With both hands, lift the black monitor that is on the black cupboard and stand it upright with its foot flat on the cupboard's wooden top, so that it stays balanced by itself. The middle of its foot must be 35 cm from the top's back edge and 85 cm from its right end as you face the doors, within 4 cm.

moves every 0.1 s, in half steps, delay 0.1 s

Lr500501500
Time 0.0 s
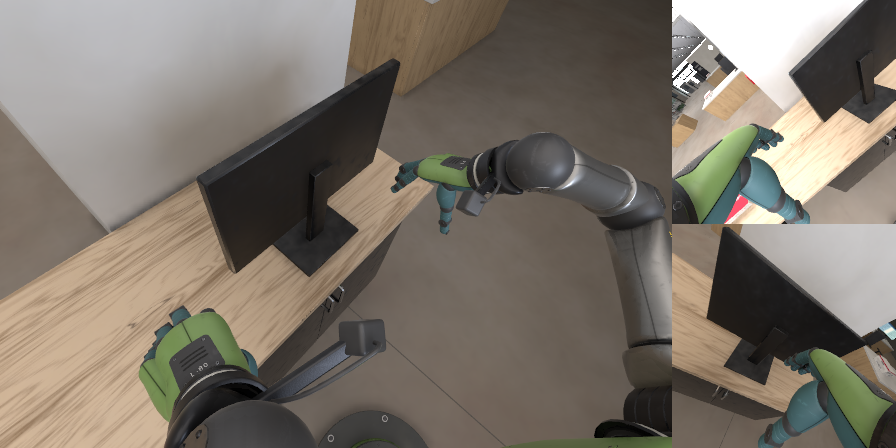C556 R553619342500600501434499575096t515488623i521606624m504606625r487607622l472604602e645608341 L483602268501600500565499424096t515512623i521394624m504394625r487393622l472396602e469558169

R500500504t500506501i500494501m500494500r500494500l500496502 L497502502503500498500t500494501i500506501m500506500r500506500l500504502
R499498510501500502500t500511501i500489501m500488500r500488500l500491504 L492504502506502494500t500489501i500511501m500512500r500512500l500509504
R496494521504498502500t500511501i500488501m500488500r500488500 L484508508513506487500t500488501i500512501m500512500r500512500
R494492534505498504500t500512500i500488500m500488500r500488500 L473516514521508481500t500487500i500512500m500512500r500512500
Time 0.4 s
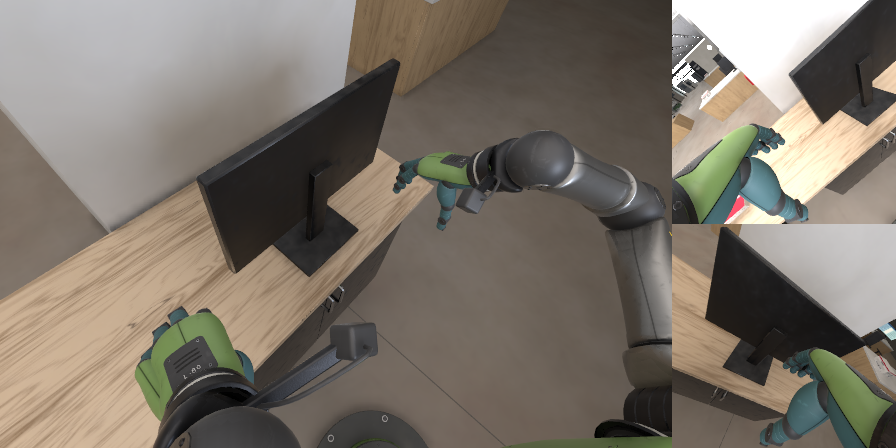C556 R552618344499600502434498575082t515498624i521595626m504596625r488596622l472597606e645608341 L481603269506600505563500422082t515502624i521405626m504404625r487404622l472403606e466563167

R493490539505498504500t500512500i500489500m500488500r500489500l501494503 L467522515526508477500t500488500i500511500m500512500r500512500l501506503
R492488542505496504500t500512500i500495500m500497500r500495500l501494503 L467526515530510475500t500494500i500502500m500502500r500506500l501507503
R492486542507496503500t500502500m500499500l501492502 L471530515530510475500t501480499i500510500m500506500r500505500l501509502
R494488541507498503500t500502500i500499500m500499500r500498500l500494501 L473532516529510478500t500497500i500503500
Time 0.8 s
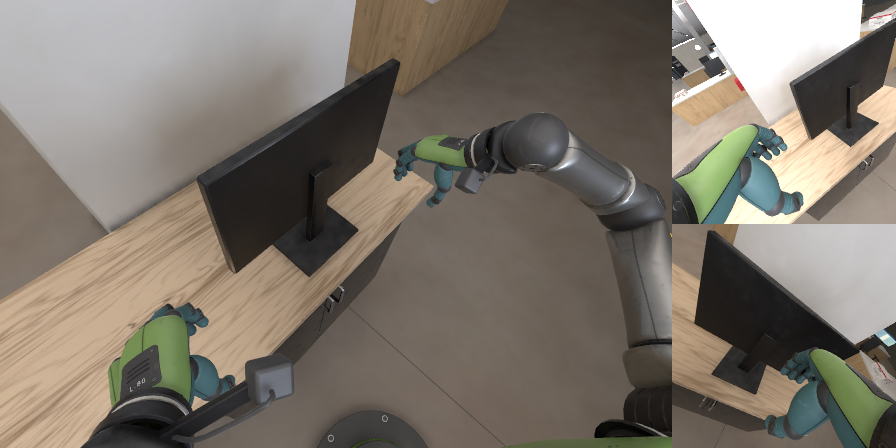C556 R551615353496600506432493573062t515510624i521586626m504588625r488587622l473589609e646609341 L476608273525594524558505419060t515489624i521414626m504413625r488414622l473412609e457584161

R494486541505498504500t501515499i500491500m500493500 L475536520531508477500t500487499i500508500m500506500
R494486541505498504500t500501500i500498500m500498500 L476540519531508477500t499507500i500499500m500501500
R491484540505498504500t500505500i500496500m500497500 L480546521529510478500
R491484540503498505500t499492500i500503500m500501500 L484550524529508478500
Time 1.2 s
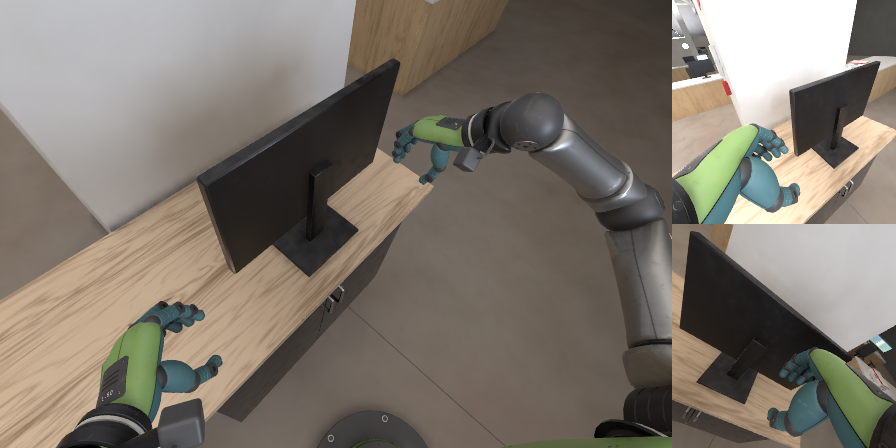C556 R549612362493599509431489572053t515515624i521582626m504584625r488585622l472586609e645609341 L472617279543581541554514417053t515486624i521419626m504417625r488416622l473414609e453608158

R491482540503496505500 L486556527531506477500
R493482539505496504500 L490562529531508477500
R493482539 L496566533530506480500
R493484539504498502500 L503568536530504480500
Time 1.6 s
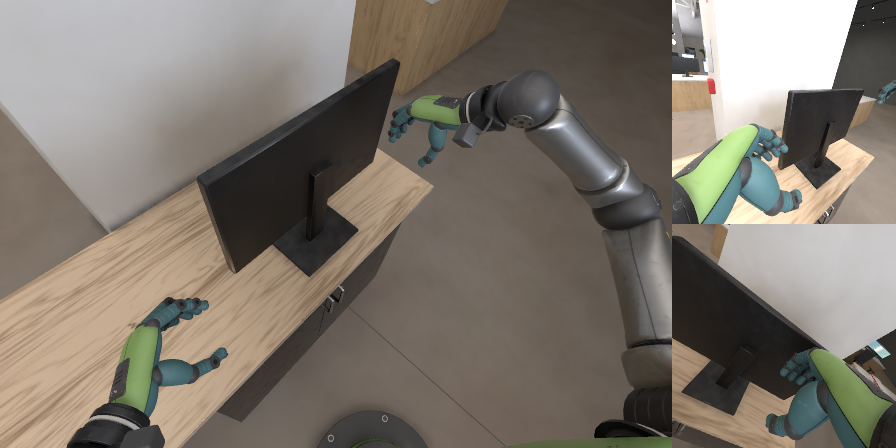C556 R547608371490599511430485570059t515510624i521583626m504584625r488585622l472586609e643608341 L471629286558561554552524418057t515489624i521418626m504417625r488416622l473414609e454622156

R492484537505498504500 L502560531524500481500e493482509
R493484535 L497544523516498488500
R494484534502498503500e493488500 L499540522511498491500
R494482536502498503500 L511558533515496486500
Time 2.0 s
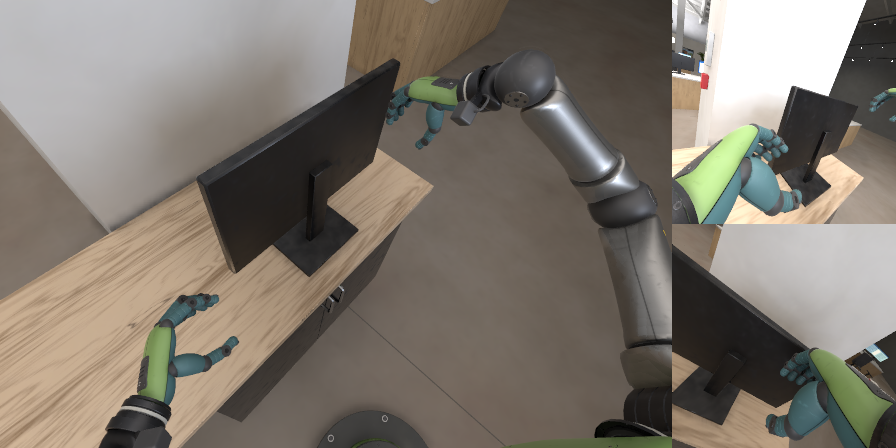C556 R546604379487598513429482568059t515510624i521583626m504584625r488585622l472586609e641607342 L472639293564546562555529421057t515489624i521418626m504417625r488416622l473414609e453627159

R493484539502498503500 L521576548518496483500
R491482540503498505500 L530586559518494480500
R490482538505498504500 L535586563517492481500
R493484539504498502500 L541582564513490483500e515574561
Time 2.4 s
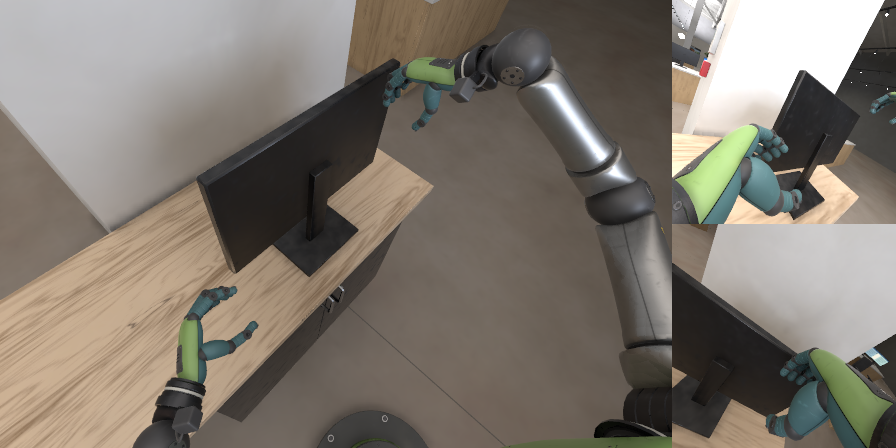C556 R544600388485598515429478567059t515510624i521583626m504584625r488585622l472586609e637605342 L479655305567527569562530428057t515489624i521418626m504417625r488416622l473414609e458654170

R492484542502498503500 L543582568510488482500e501542567
R490486541502498503500 L540576567509486483500e500532570
R491486540502498503500 L544576567504486484500
R491488540502498503500 L546572570501486483500
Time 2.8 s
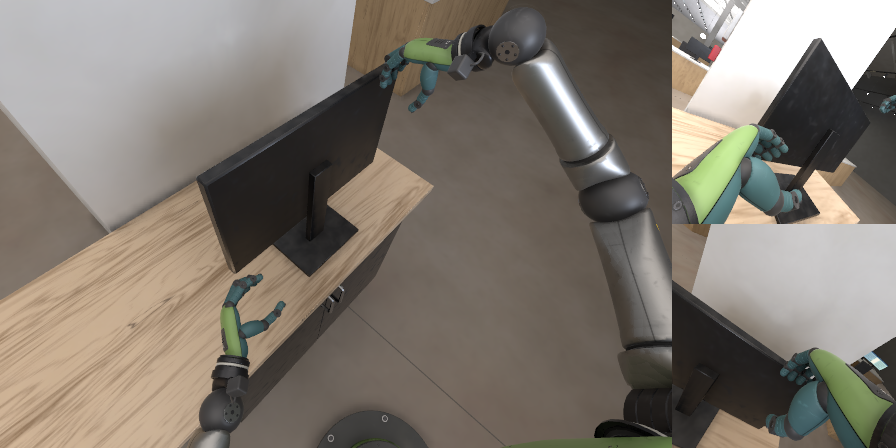C556 R542597397482597516428476565059t515510624i521583626m504584625r488585622l472586609e632603342 L489671321563514576572526436057t515489624i521418626m504417625r488416622l473414609e461665185

R492490542505500504500 L550570575501484483500
R491492540505500504500 L551564574501484483500
R491490543 L555566577499484482500
R491494543502498503500 L553562578496484481500
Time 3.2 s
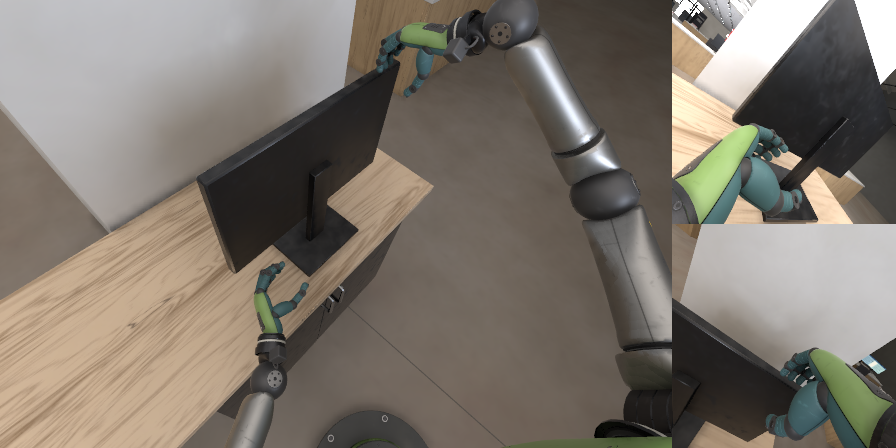C556 R540595406480596518428473564059t515510624i521583626m504584625r488585622l472586609e626601342 L501685338556505583582515444057t515489624i521418626m504417625r488416622l473414609e473680203

R490498541505498504500 L551556574496484481500
R493500539505500504500 L548548569497484483500
R493500532 L538538556497486488500
R495502519 L528526539498492489500
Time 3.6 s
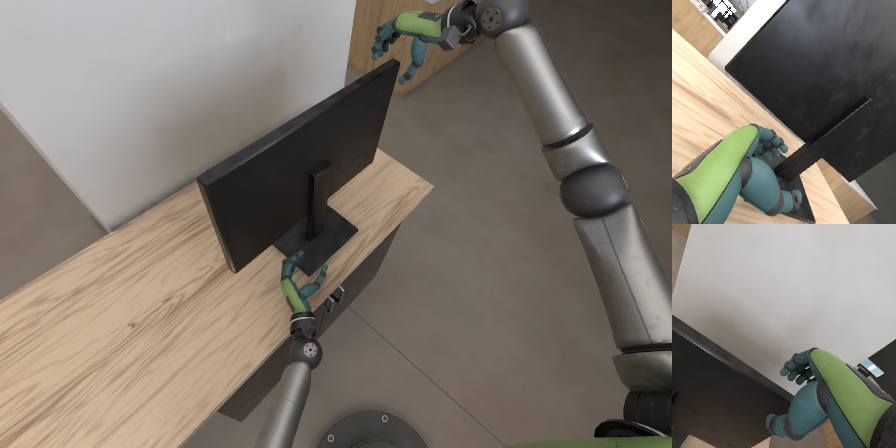C556 R539594415477595520428470563059t515510624i521583626m504584625r488585622l472586609e621600342 L511695353547501588588503453057t515489624i521418626m504417625r488416622l473414609e488688218

R497500511501500502500 L518516522499496494500
R499500505 L505506509
hold
R500500500
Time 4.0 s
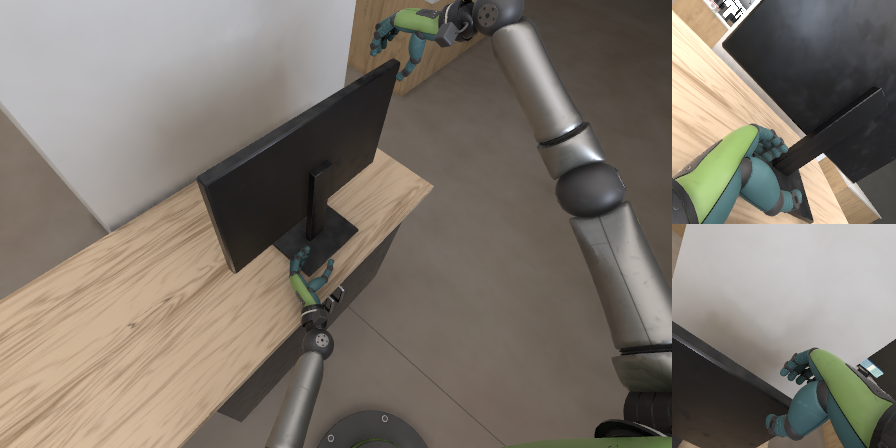C556 R538595416477595520429469563059t515510624i521583626m504584625r488585622l472586609e619600341 L513697356545500589589500455057t515489624i521418626m504417625r488416622l473414609e492689221

hold
hold
R496506505 L489500509500498500500
R490514511 L477498521
R483528515 L465496539
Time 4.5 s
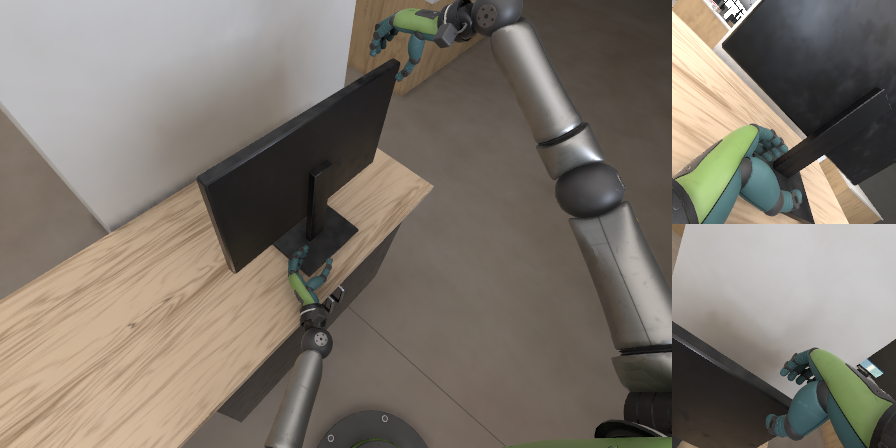C556 R537596417477595520429469563059t515510624i521583626m504584625r488585622l472586609e618600341 L511696358544500590590500456057t515489624i521418626m504417625r488416622l473414609e492688223

R481540518 L460494554e493478551
R484548516 L468496563
R489552513 L479498571
R492550507 L499498573
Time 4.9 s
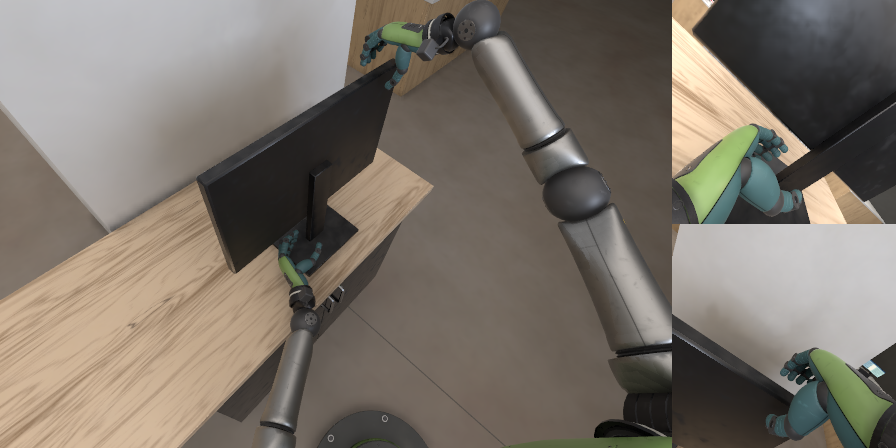C556 R534605421477595520429469563059t515510624i521583626m504584625r488585622l472586609e615604342 L505696372545500589589500455057t515489624i521418626m504417625r488416622l473414609e493684235

R496550505e515526505 L510498571500500500500
R499544503 L516500558
R500534500 L518498545
R499522498 L513498530
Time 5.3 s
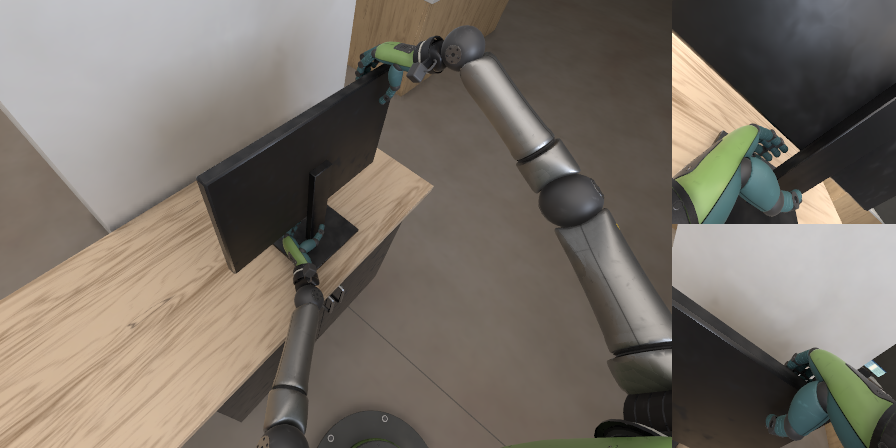C556 R533615422477595520429469563059t515510624i521583626m504584625r488585622l472586609e618609342 L509695385545500589589500455057t515489624i521418626m504417625r488416622l473414609e499678249

R500512500 L507494519
R500504500 L502492508
R500502500 L501488502
hold
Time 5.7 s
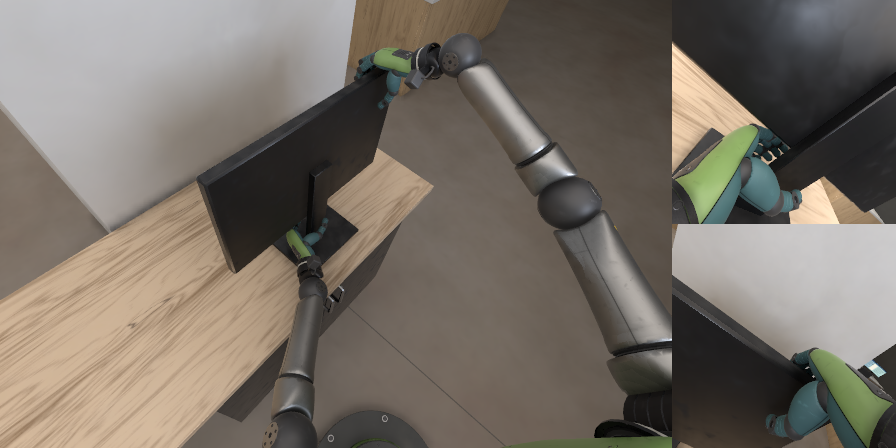C556 R533617422477595520429469563059t515510624i521583626m504584625r488585622l472586609e618611342 L510694387545500589589500455057t515489624i521418626m504417625r488416622l473414609e501677251

L500498500
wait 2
Rt500506500i500496500m500495500r500495500 Lt500495500i500504500m500505500r500505500l500506500
hold
Ri500496500m500495500r500495500 Lt500495500i500505500m500505500r500505500l500506500
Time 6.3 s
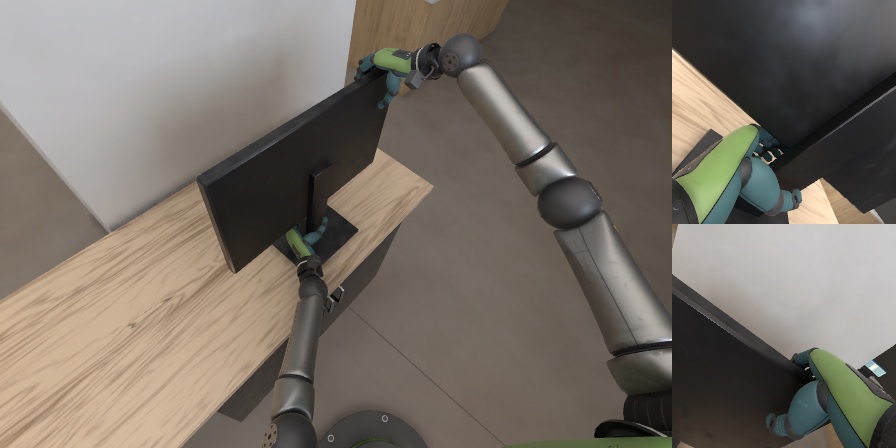C556 R533617422477595520429469563052t515514624i521581626m504581625r488581622l472586609e618611342 L510693387545500589589500455051t515486624i521421626m504420625r488420622l473419609e501677251

Rt500504500i500495500m500495500r500495500 Lt500496500i500505500m500505500r500505500l500506500
Rt500504500i500495500m500495500r500495500 Lt500501500i500506500m500505500r500505500l500506500
Ri500494500m500495500r500495500 Li500506500m500505500r500505500l500506500
Rt500503500i500494500m500495500r500495500 Li500506500m500505500r500505500l500506500
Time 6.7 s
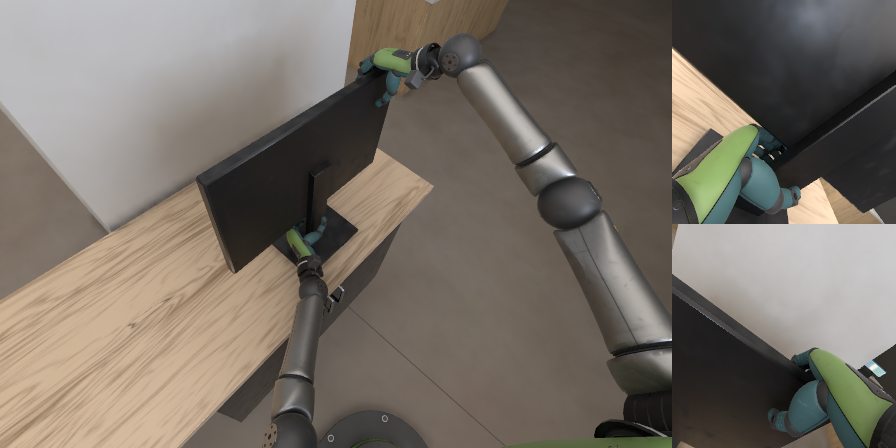C556 R533617422477595520429469563041t515518624i521575626m504575625r488575622l472587609e618611342 L510693387545500589589500455044t515486624i521427626m504426625r488426622l473426609e501677251

Rt500503500i500494500m500495500r500495500 Li500506500m500505500r500505500l500505500
Rt500503500i500497500m500495500r500495500 Li500506500m500505500r500505500l500505500
Rt500504500i500500499m500495500r500495500 Li500507500m500505500r500505500l500505500
Rt500504500i500501500m500495500r500495500 Li500507500m500505500r500505500l500505500
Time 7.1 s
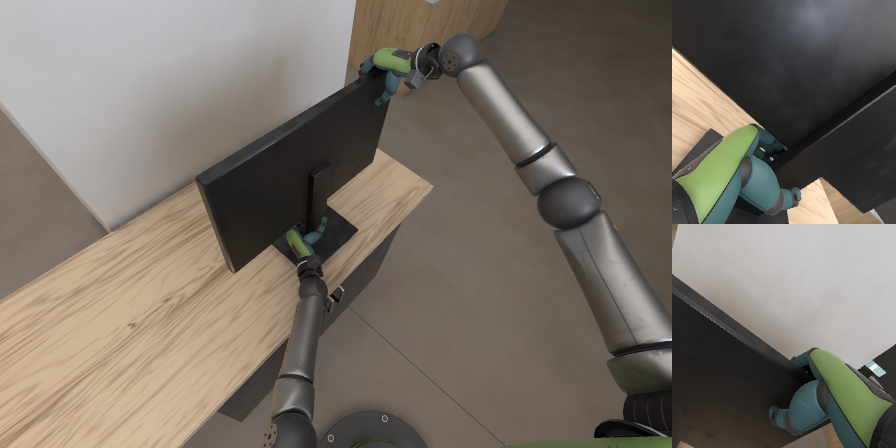C556 R533617422477595520429469563033t515522624i521571626m504569625r488569622l472587609e618610342 L510693387545500589589500455038t515486624i521435626m504432625r488432622l473433609e501677251

Rt500504500m500495500r500495500 Li500507500m500505500r500505500l500504500
Rt500504500m500495500r500495500 Li500507500m500505500r500505500l500504500
Rt500501500m500500499r500500499 Li500507500m500505500r500505500l500504500
Rt501514496i500491498m500496498r500497499l500499500 Li500507499m500505500r500505500l500504500
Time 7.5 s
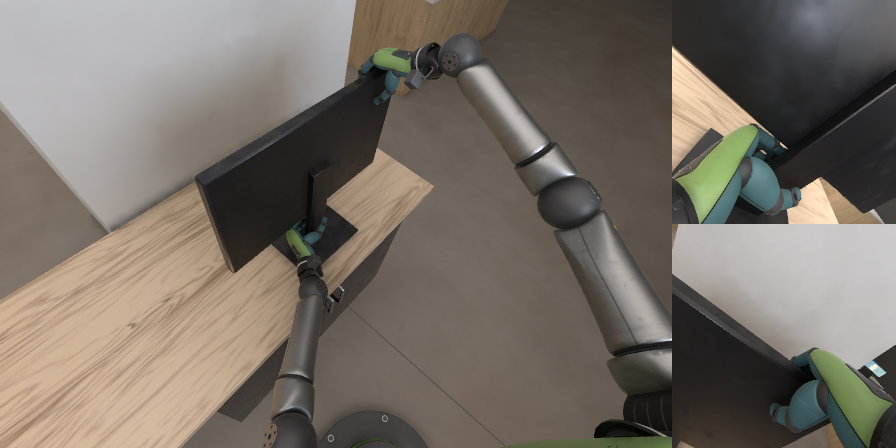C556 R533617422477595520429469563029t515524625i521572626m504565626r487566622l472587609e618610342 L510693387545500589589500455030t515486624i521443626m504439626r488438622l472438609e501677251

Rt503529489i499483495m500492496r500495498l500498500 L500500500i500506499m500505500r500505500l500504500
Rt504539482i499478493m500487495l500497501 Lm500505500r500505500l500504500
Rt504538483i499484495r501493498l500497501 Lm500506500r500505500l500504500
Ri500484495m501486495 Lm500506500r500505500l500504500
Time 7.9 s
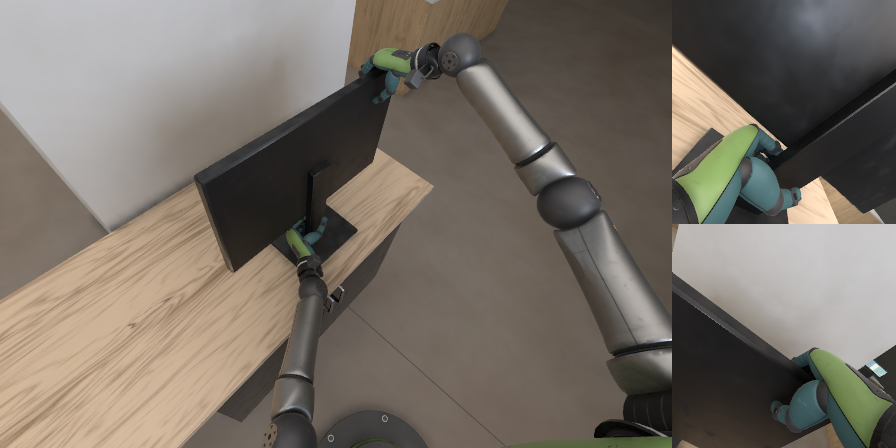C556 R533617422477595520428470563022t515528624i520565624m503565625r487566622l472584610e618610342 L509693387545500589589500455025t515486624i521449625m504445626r488444622l472443609e501677251

Rl500499500 Lt501490499i500502499m500501499r500508500l500507500
Lt502476496i499509496m500502497
Lt503464491i498516493m500505496r501506498l501502499
Lt504457484i498521489m500508495r502508496l502504499
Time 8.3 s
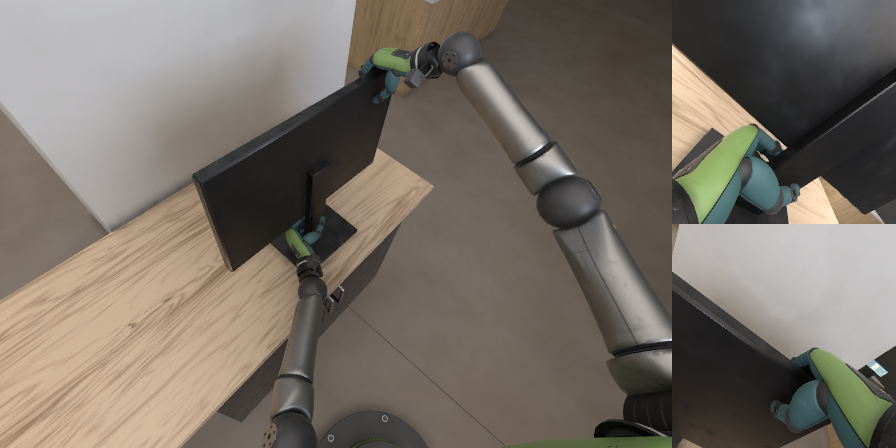C556 R533617421478596519428471563022t516528624i521565624m504565625r488566622l472584610e618610342 L509693387545500589589501455016t515480624i522450625m504448624r487449623l471446610e500677251

Lr502509496
Lt504456483i494524488m501510496r501508496l501504499
Ll502506498
Lr501509495
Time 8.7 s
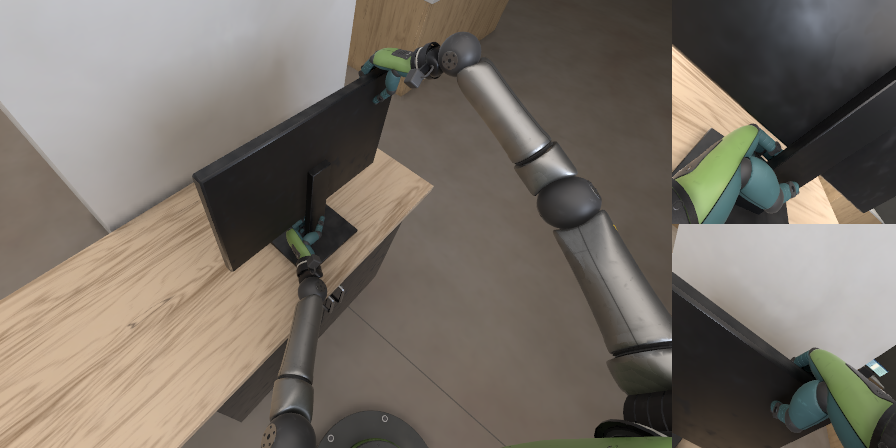C556 R533617421478596519428471563022t516528624i521565624m504565625r488566622l472584610e618610342 L509693387545500589589501455015t515480624i521450625m504449624r487449623l471446610e500677251

Ll502505498
hold
L501500502
L499496503
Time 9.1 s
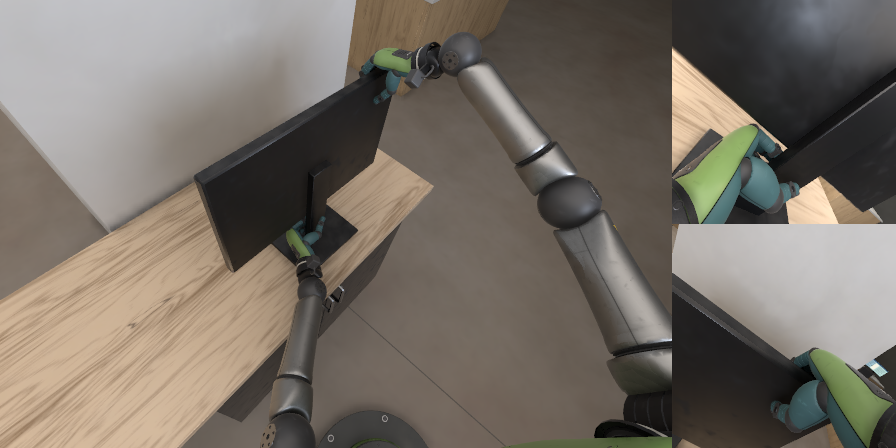C556 R534617421478596519428470563022t515528624i521565624m504565625r488566622l472584610e618610342 L510693387546500589589501454015t515480624i521451625m504450624r486450622l471447610e500677251

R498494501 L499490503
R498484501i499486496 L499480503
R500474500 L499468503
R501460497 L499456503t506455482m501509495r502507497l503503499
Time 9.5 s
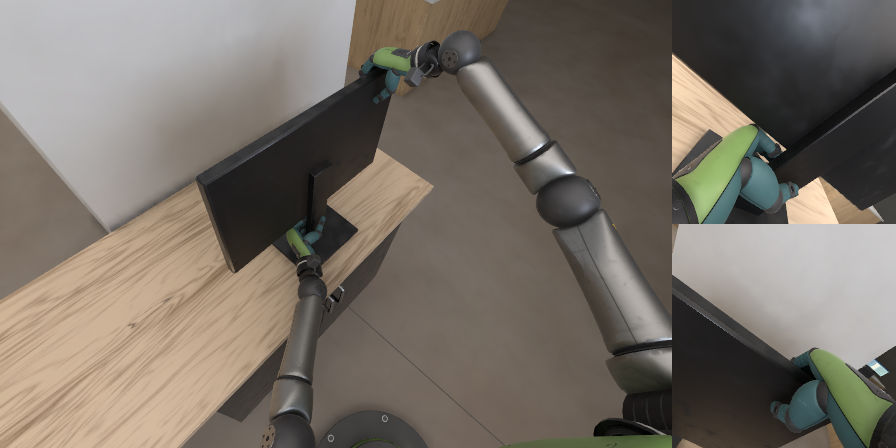C556 R533616422478596519428471563022t515527624i521565624m504565626r488566622l472584610e617609342 L510692387546501589589500454015t512480624i521451625m504450624r486450622l470447610e500678250

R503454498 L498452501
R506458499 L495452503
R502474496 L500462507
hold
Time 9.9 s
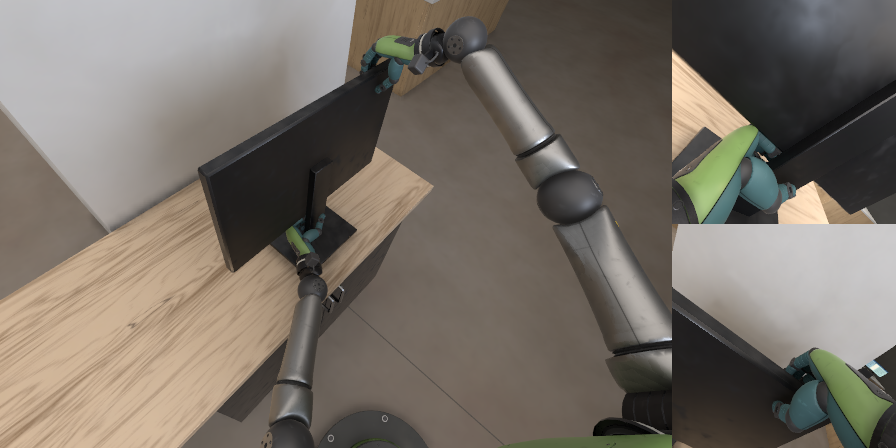C556 R533609422477595519428470563022t513529623i520566625m504566626r488567622l472584610e615605342 L509687386546497589589499454014t511480624i521451625m504450624r487450623l471447610e500679248

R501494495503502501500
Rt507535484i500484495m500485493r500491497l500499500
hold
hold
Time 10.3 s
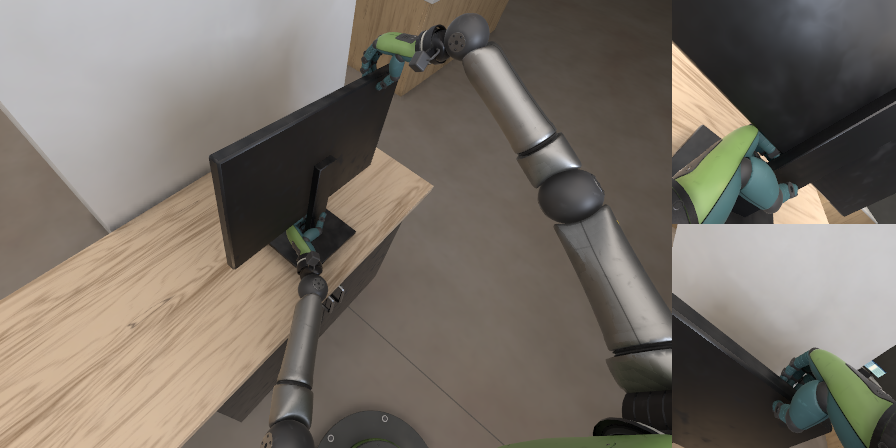C556 R533609422477595520428470563022t513529623i521566625m504566626r487568622l473583610e616605342 L510687386546498589589499454015t512480624i520451625m504450624r487450623l472447610e500679248

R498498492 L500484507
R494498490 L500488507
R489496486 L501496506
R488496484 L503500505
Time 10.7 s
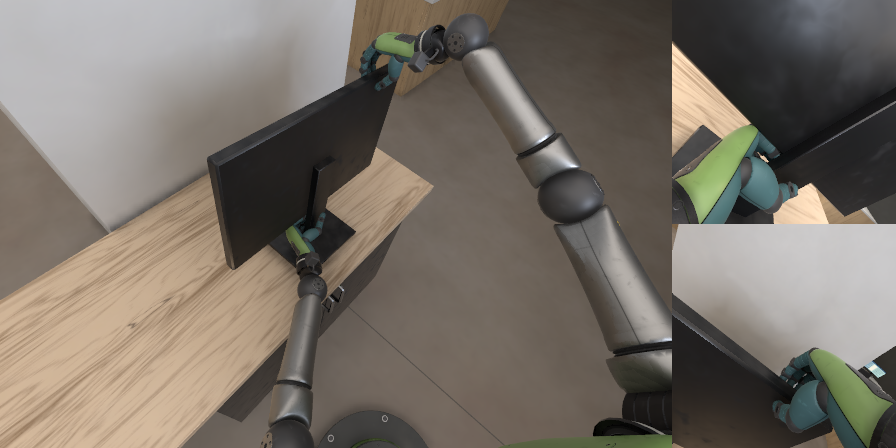C556 R532609421477595520428470563022t513529623i521566625m504566626r487568622l472583610e615605342 L509687386546497589589499454015t513480624i520451625m504450624r487450623l472447610e500679248

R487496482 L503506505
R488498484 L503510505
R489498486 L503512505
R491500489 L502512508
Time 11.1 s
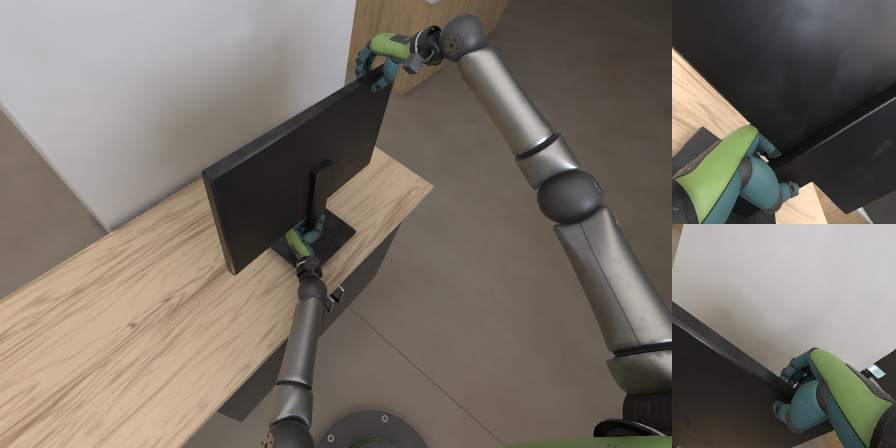C556 R530608418478595521428470563022t512529623i521565625m504566626r487568622l472583610e615606342 L509689385545496589589501455014t515480624i521451625m504450624r487450623l472447610e500679248

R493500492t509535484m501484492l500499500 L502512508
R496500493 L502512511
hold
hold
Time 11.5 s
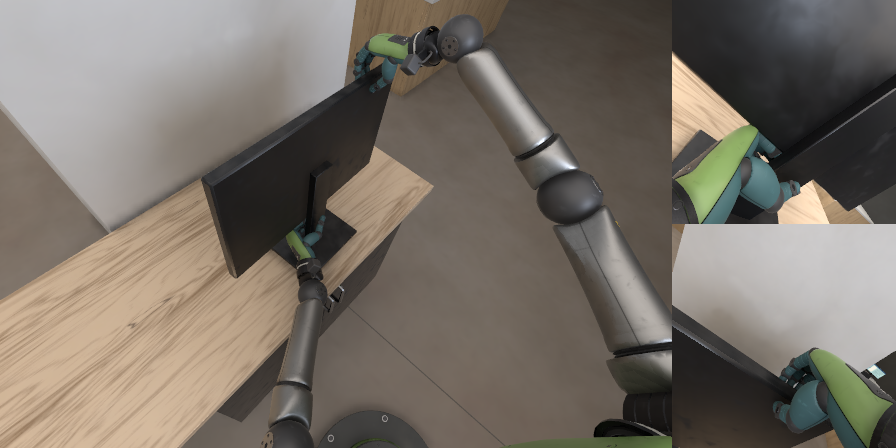C556 R529608417478595521428470563022t512529623i521565625m504566626r487568622l472582610e615606342 L509689384545496589589504455014t517479624i521450625m504450624r487451622l473448609e500679248

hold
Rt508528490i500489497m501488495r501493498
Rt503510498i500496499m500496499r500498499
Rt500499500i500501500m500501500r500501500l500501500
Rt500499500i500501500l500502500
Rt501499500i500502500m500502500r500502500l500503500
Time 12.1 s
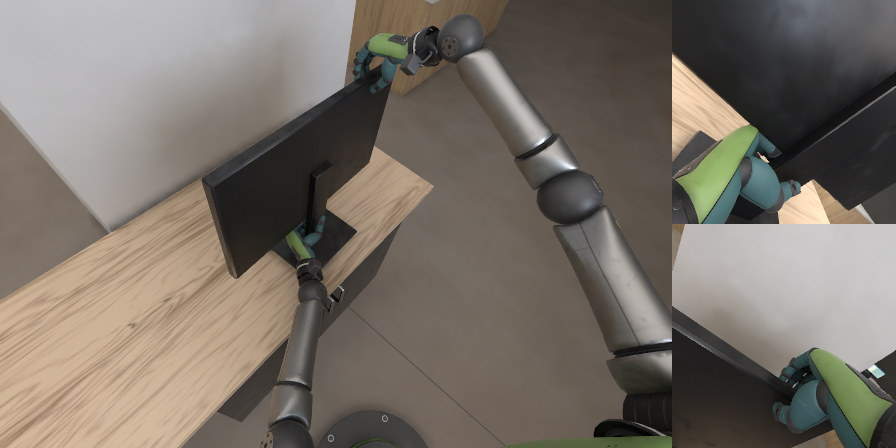C556 R529608417477595521429469563026t511526624i521567625m504568626r487570622l472583610e615606342 L510689384545496589589504455014t517479624i521450625m504450624r487451622l473448609e500679248

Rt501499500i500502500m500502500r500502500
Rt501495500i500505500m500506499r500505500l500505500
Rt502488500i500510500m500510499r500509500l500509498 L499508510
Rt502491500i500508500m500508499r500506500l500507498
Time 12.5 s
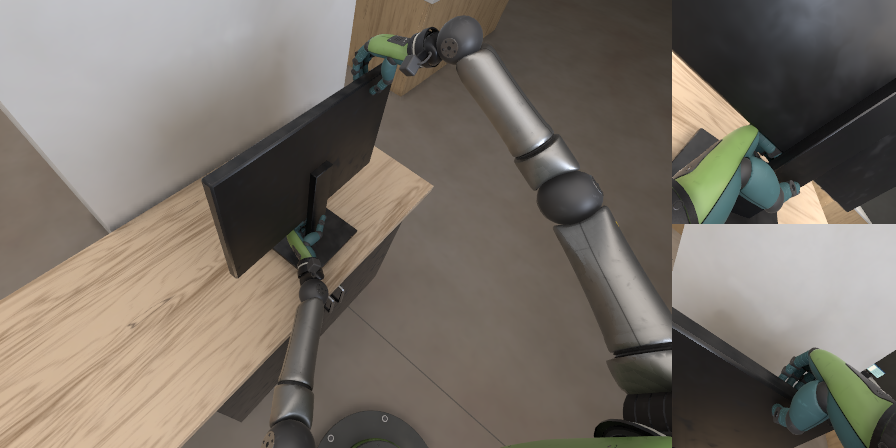C556 R529608417477595521429469563037t513521624i521572625m504574626r487575622l472590609e615606342 L510689385545495589589500455014t516480624i521450625m504450624r487450622l473447609e500679249

Rt502495501l500503499 Lt505456482r502508496l501503499
Rl500499500
Rl500497501
Rl500496501
Rl500496501
Rm500499500
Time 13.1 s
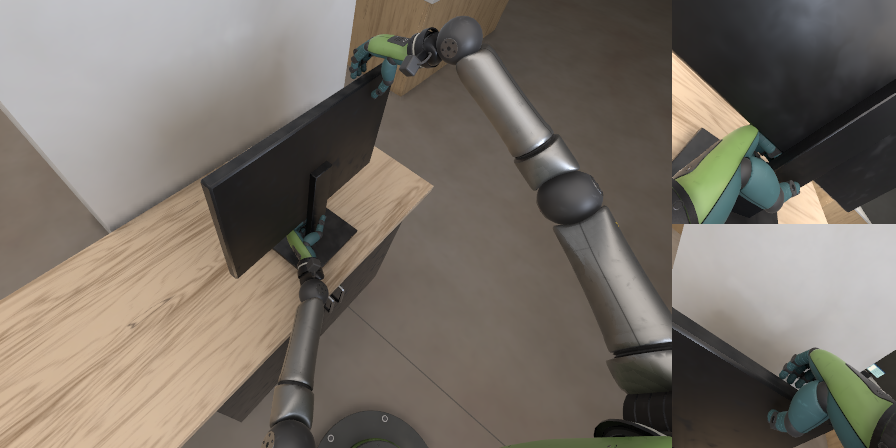C556 R529608417477595521429469563046t514516625i521577625m504577625r487578622l472587609e615606342 L510690385545495589589500455014t516480624i521450625m504450624r487450622l473447609e500679249

Rl500498500
Rl500498500
Rl500498500
Rl500496500
Rl500496500
R502498499l500496500
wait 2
Rl500499500
hold
R503502501
R505508501500498500500
R509516504
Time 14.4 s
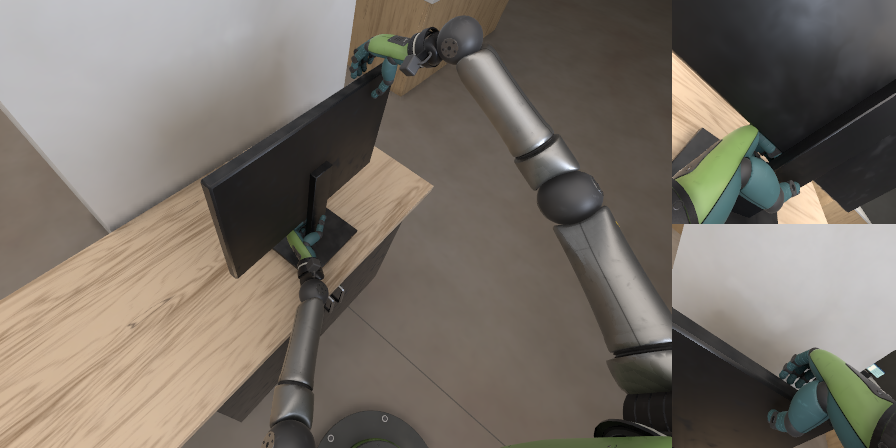C556 R529608417477595521429469563046t514516625i521577625m504577625r487578622l472580609e616607342 L510690385545495589589500455014t516480624i521451625m504450624r487450622l473447609e500679249

R511522507500498500500
R511524510500496500500
R511526510
R511524510
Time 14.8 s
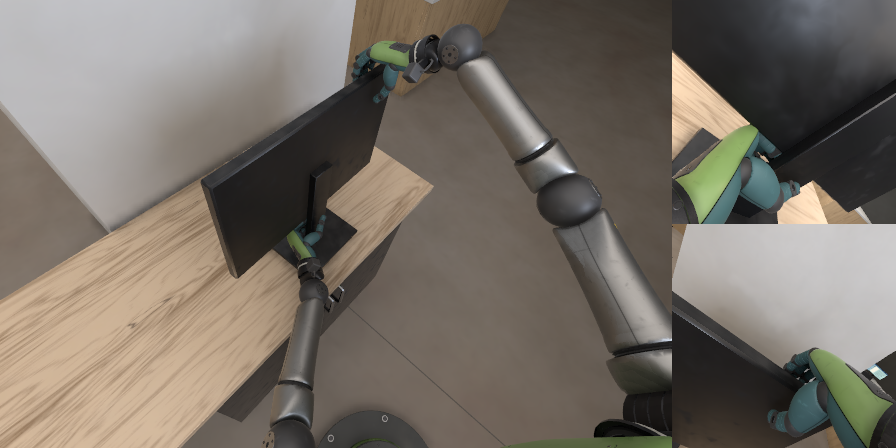C556 R531613419477595520427469561046t514516625i521577625m504577625r487578622l472580609e617610342 L510690385545495589589500455014t516480624i521451625m504450624r487450622l473447609e500679249

R509516507
R504508502
R503504501
hold
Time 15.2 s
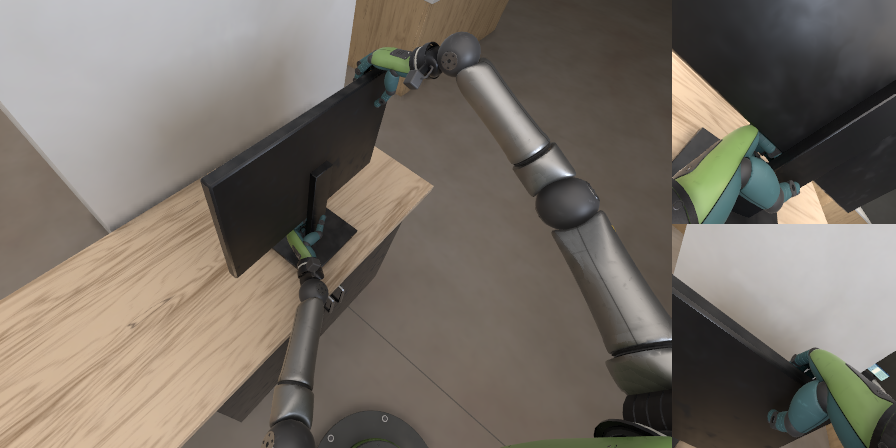C556 R532616420477595520427469561046t514516625i521577625m504577625r487578622l472581609e618611342 L510689385545495589589500455014t516480624i521451625m504450624r487450622l473447610e500679249

hold
Rt501505500i500495500m500495500r500494499
hold
Rt500505500i500495500m500495500r500494500
Rt500505500i500495500m500495500r500495500
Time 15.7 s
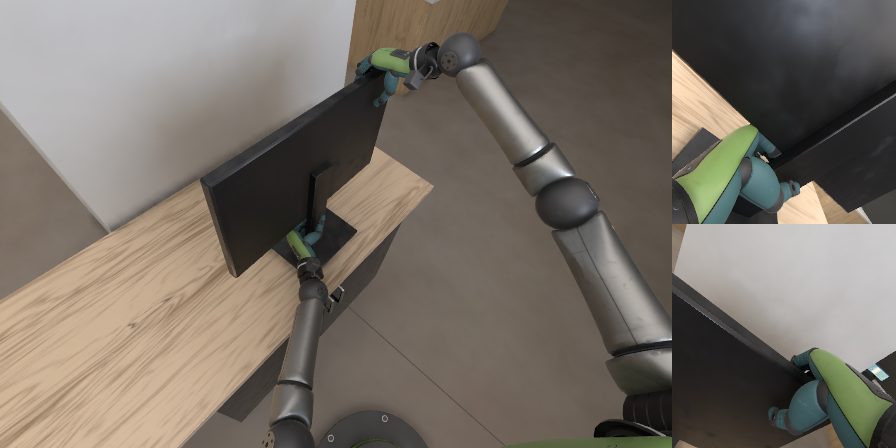C556 R532616420477595520427469561037t515520625i521572625m504572625r487572621l472581609e618611342 L510689385545495589589500455014t516480624i521451625m504450624r487450622l473447610e500679249

Rt500505500i500495500m500495500r500495500
Rt500505500i500501500m500495500r500495500
Rt500505500i500502500m500495500r501500500
Rt500505500m501500500r500501500
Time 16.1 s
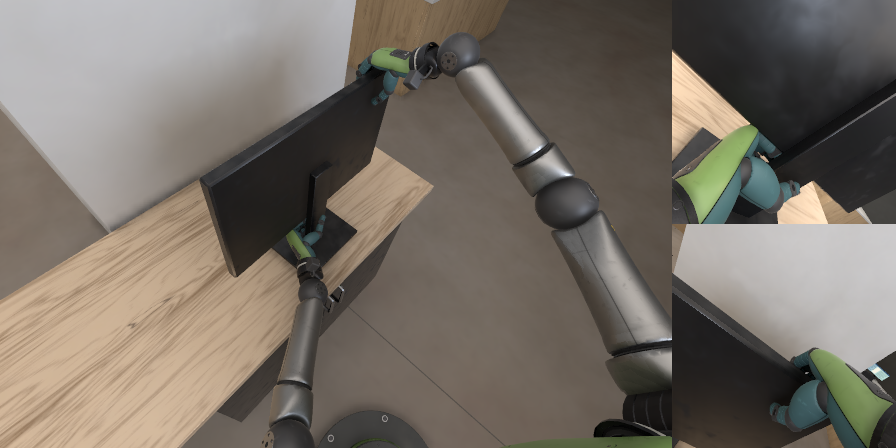C556 R532616420477595520427469561028t515526625i521571625m504567626r488569622l472580609e618611342 L510689385545495589589500454014t516480624i521451625m504450624r487450622l473447610e500679249

Rt500502500i500499500m500499500r500499500
Rt501516495i500491498m500495498r500498499l500499500
Rt503530488i499483496m500489496r500495499l500498500
Rt505540481i499480494m501486495r501493498l500497500
Rt505538482l500496500
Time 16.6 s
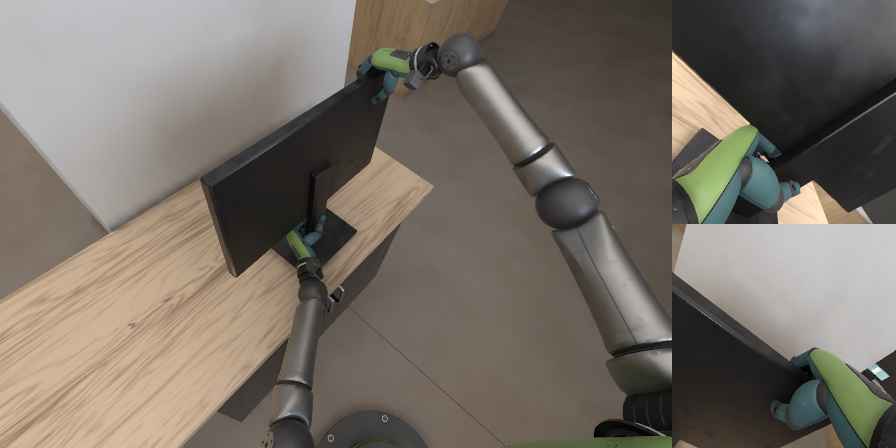C556 R532616420477595520427470561023t515529624i521567625m504567625r487569622l472579609e617611342 L510689385545495589589501455014t516480624i521450625m504450624r487450622l473447609e500679249

R502498499501500502500t505538481m500486494
Rl500496500
Ri500482494
hold
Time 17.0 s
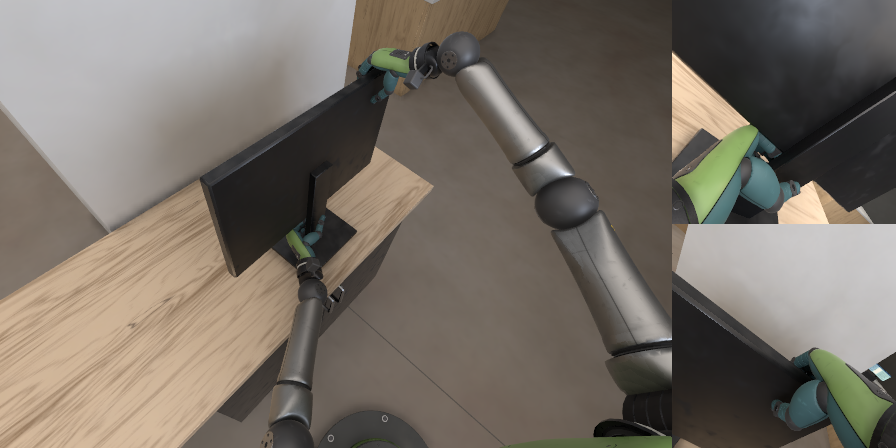C556 R532616420477595519426470561022t515530624i521567625m503567625r488569622l472576609e617611342 L510689385546496589589502454014t517480624i521450625m504450624r487450622l473448609e500679249

Rl501497500 L501506509t503456482r502507497l500502499
L501504509
R501492497 L501498509
R500484496 L500490512
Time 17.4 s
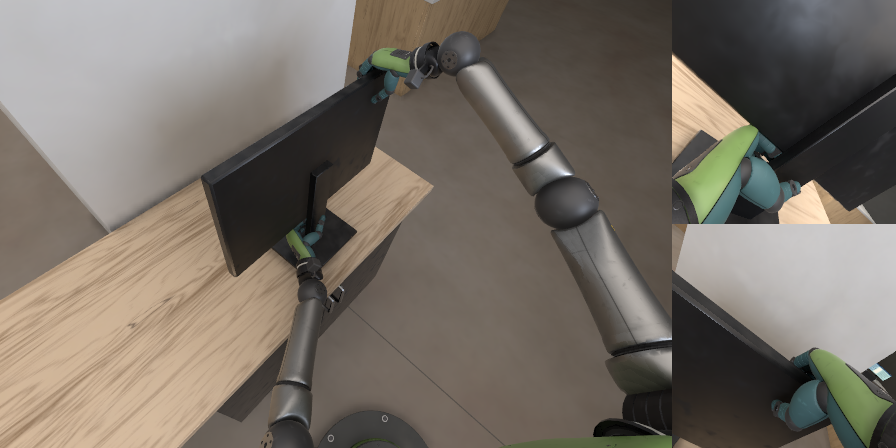C556 R533616421478596519427471561022t515529624i521566624m503567625r488568622l473575609e617610342 L510689385546497589589504454014t518479624i521450625m504450624r488451623l473448609e500679248

R497474495 L500480512e500496507
R496462493 L500468512
R498456492 L500462512
R500460493 L500466512492500502500
